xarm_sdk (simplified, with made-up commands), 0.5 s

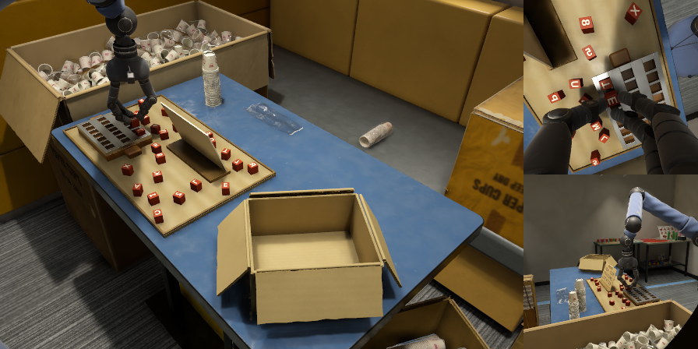R 598 -581 838, -6 4 -100, -42 90 6, 10, tips 0 -17 176, 15 21 178, -15 10 175. Base. Camera -432 -1117 1492, 77 13 -62, 16 -99 0
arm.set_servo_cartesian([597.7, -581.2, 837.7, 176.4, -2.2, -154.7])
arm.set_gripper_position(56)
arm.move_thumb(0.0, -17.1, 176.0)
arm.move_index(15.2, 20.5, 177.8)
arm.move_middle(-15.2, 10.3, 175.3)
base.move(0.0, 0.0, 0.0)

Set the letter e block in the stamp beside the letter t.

arm.set_servo_cartesian([599.1, -580.5, 831.6, 177.0, -1.8, -153.7])
arm.set_gripper_position(0)
arm.move_thumb(0.0, -10.7, 173.8)
arm.move_index(15.2, 9.9, 174.0)
arm.move_middle(-15.2, 10.7, 175.2)
